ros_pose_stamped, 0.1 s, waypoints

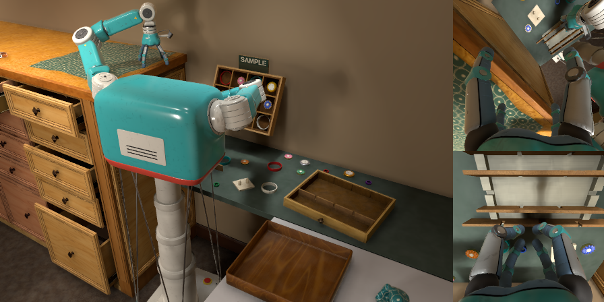R 334 55 81, 0 -1 -100, 79 61 -1, 21, tips 0 -17 123, 18 0 123, 0 18 123, -18 0 123. L 386 290 461, 0 0 -100, 0 -100 0, 126, tips 0 73 123, 73 0 123, 0 -73 123, -73 0 123. Base. Camera -1083 -797 1021, 78 38 -50, 43 -90 -2
right_pose: {position: {x: 0.3336, y: 0.0549, z: 0.0805}, orientation: {x: -0.442, y: -0.897, z: 0.004, w: 0.000}}
right_gripper: {position: 0.0215}
right_thumb: {thumb_x: 0.0000, thumb_y: -0.0174, thumb_z: 0.1231}
right_index: {index_x: 0.0175, index_y: 0.0000, index_z: 0.1227}
right_middle: {middle_x: 0.0000, middle_y: 0.0175, middle_z: 0.1228}
right_ring: {ring_x: -0.0175, ring_y: 0.0000, ring_z: 0.1232}
left_pose: {position: {x: 0.3859, y: 0.2895, z: 0.4608}, orientation: {x: 1.000, y: 0.000, z: -0.001, w: 0.000}}
left_gripper: {position: 0.1261}
left_thumb: {thumb_x: 0.0000, thumb_y: 0.0727, thumb_z: 0.1231}
left_index: {index_x: 0.0728, index_y: 0.0000, index_z: 0.1231}
left_middle: {middle_x: 0.0000, middle_y: -0.0728, middle_z: 0.1231}
left_ring: {ring_x: -0.0728, ring_y: 0.0000, ring_z: 0.1231}
base: {forward: 0.0000, left: 0.0000, turn_left: 0.000}

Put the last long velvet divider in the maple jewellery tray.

right_pose: {position: {x: 0.3369, y: 0.0809, z: 0.0678}, orientation: {x: -0.442, y: -0.897, z: 0.001, w: 0.000}}
right_gripper: {position: 0.0224}
right_thumb: {thumb_x: 0.0000, thumb_y: -0.0175, thumb_z: 0.1231}
right_index: {index_x: 0.0176, index_y: 0.0000, index_z: 0.1227}
right_middle: {middle_x: 0.0000, middle_y: 0.0174, middle_z: 0.1228}
right_ring: {ring_x: -0.0182, ring_y: 0.0000, ring_z: 0.1230}
left_pose: {position: {x: 0.3854, y: 0.2884, z: 0.4612}, orientation: {x: 1.000, y: 0.000, z: 0.000, w: 0.000}}
base: {forward: -0.0002, left: 0.0000, turn_left: 0.000}
